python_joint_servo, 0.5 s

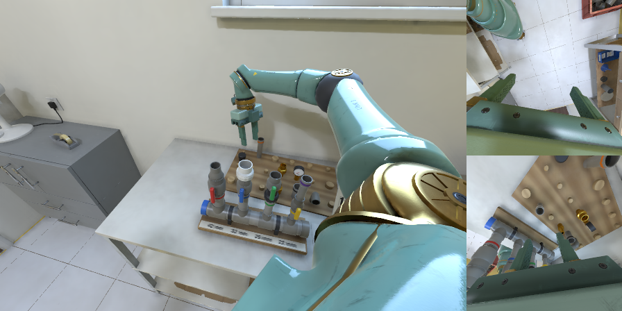R joints 102 63 -107 67 -119 117 -30, 454 -507 248, -24 4 -97, -10 -99 -2, 48. L joints 125 10 63 92 7 135 15, 212 580 529, 0 0 -100, 0 100 0, 110. Torso joints 395. Base. Head -46 40. Camera 107 -61 642, 53 -55 -64, -72 -70 0
right.servo_j([1.777, 1.093, -1.866, 1.177, -2.076, 2.048, -0.525])
right.gripper.move(0.048)
left.servo_j([2.183, 0.177, 1.107, 1.611, 0.121, 2.363, 0.260])
left.gripper.move(0.110)
torso.move(0.395)
base.move(0.000, 0.000, 0.000)
head.move(-0.800, 0.698)

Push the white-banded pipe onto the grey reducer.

right.servo_j([1.754, 1.106, -1.887, 1.260, -2.110, 1.954, -0.687])
